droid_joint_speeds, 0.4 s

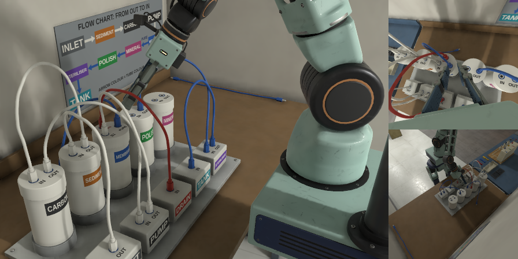R joints -25 25 -56 127 -102 -50 65, 503 -63 247, 48 30 -82, 49 -87 -3, 26. Torso joints 431. Base. Camera -51 606 626, 43 -77 -48, -87 -50 1

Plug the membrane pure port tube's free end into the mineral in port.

[0.31, 0.60, 0.11, -1.12, -0.77, -0.80, -0.06, 0.81, 0.000, 0.000, 0.000, 0.000]
